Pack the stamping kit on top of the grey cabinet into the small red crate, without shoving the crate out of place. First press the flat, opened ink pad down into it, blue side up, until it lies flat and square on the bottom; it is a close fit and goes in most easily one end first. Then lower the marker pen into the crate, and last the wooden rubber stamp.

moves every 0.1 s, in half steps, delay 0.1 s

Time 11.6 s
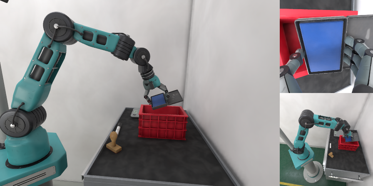C512 R525541420543587524590458493068t500454621i519537623m500537623r481536623

hold
hold
R498520500500502506500
R496542500497502512500
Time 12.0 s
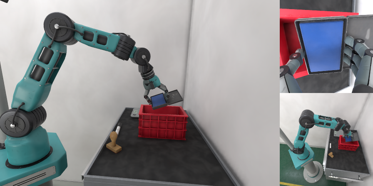C512 R525544420540589523592460493068t500454621i519537623m500537623r481536623

R498554502495502514500t500521499i500487499
R498554502495502516500
R498556500497502518500
R502556500497502518500
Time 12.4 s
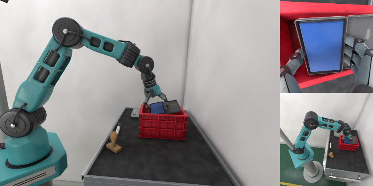C512 R524556420529594520596472493068t500454621i519537623m500537623r481536623

R504556500497502518500
R502556502497500518500
R502554500497500516500
R502552500497500514500
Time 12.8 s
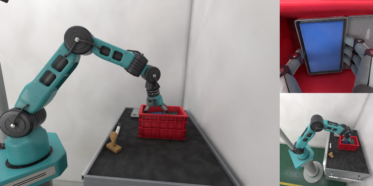C512 R525569421517597518598484493068t500454621i519537623m500537623r481536623

R502546500497500512500
R500540500498500510500
R500524500
R500508500500500502500
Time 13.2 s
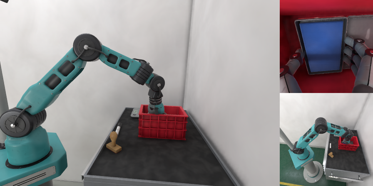C512 R525576421511598517599490493068t500454621i519537623m500537623r481536623

R500500500
hold
R500500500
R500504500t500518500i500489499m500491499r500492499
R500508500t500517500
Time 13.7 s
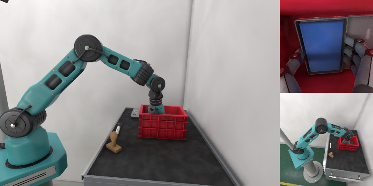C512 R525576421511598517599490493068t500454621i519537623m500537623r481536623

R500510500t500516500i500490499m500492499r500493499
R500510500t500515500
R500510500i500491499
R500510500r500494500
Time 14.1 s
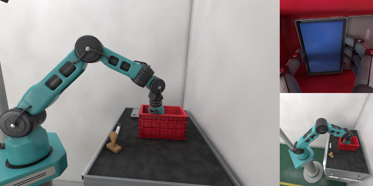C512 R525578421511598517599490493068t500454621i519537623m500537623r481536622

R500510500m500493499
R500510500
R500510500t500514500i500494500
R500500500
